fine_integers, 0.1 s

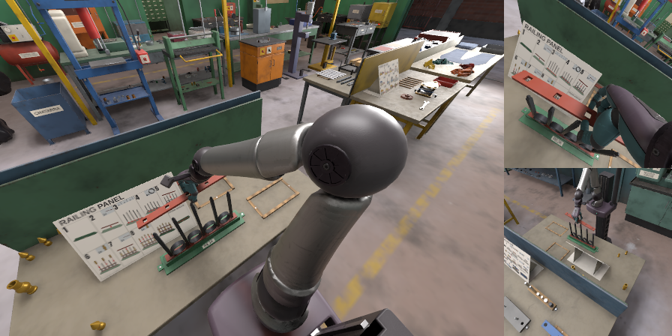R 457 104 327, -9 18 -98, 98 20 -5, 11, tips 19 27 107, 17 66 108, 5 40 64, -10 43 56, -22 42 51. Base. Head -31 45. Camera 11 112 855, 61 -37 -71, -52 -86 0
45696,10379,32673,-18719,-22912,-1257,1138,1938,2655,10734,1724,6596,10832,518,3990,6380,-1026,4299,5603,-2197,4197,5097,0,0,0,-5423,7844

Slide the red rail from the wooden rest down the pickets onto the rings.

44801,10563,31009,-18758,-22923,-985,0,2122,4983,9485,2256,4336,9377,516,3982,6378,-1039,4327,5592,-2154,4184,5113,18,11,0,-5409,7847
